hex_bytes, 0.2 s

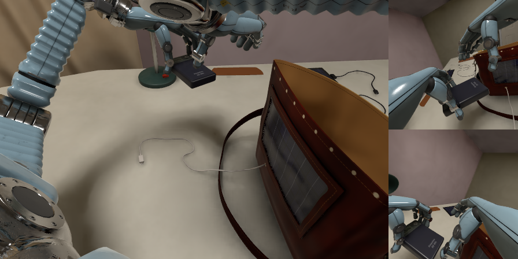R 52 181 428, -19 93 32, 72 -9 69, 104, tips 16 29 126, 25 149 128, 6 150 127, -11 150 122, -27 152 106. L -28 244 494, 20 94 -27, -88 5 -47, 71, tips 16 -46 128, 24 -134 128, 6 -132 128, -11 -131 123, -27 -130 106. Camera 495, 0 69 72, 100 0 0

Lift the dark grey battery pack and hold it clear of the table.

86D73E9427E687281E07380080080080080080080080080080080080080080080080A7FB7FA8008008007CB800800800800800800800800800800800800800800800
